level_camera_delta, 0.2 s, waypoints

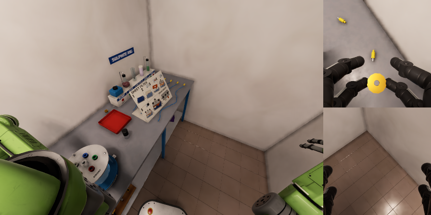R 680 468 174, 53 82 22, 39 0 -92, 126, tips 18 -74 147, 18 74 147, -18 74 147, -18 -74 147. L -739 542 170, -52 79 -31, -50 0 86, 37, tips 18 27 147, 18 -27 147, -18 -20 147, -18 19 147. Base. Camera 1588, 0 70 71, 100 0 0

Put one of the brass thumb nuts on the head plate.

R500500500t500500500i500500500m500500500r500500500 L509492529501518499501t500500500i500500500m500517494r500484494 B500500500
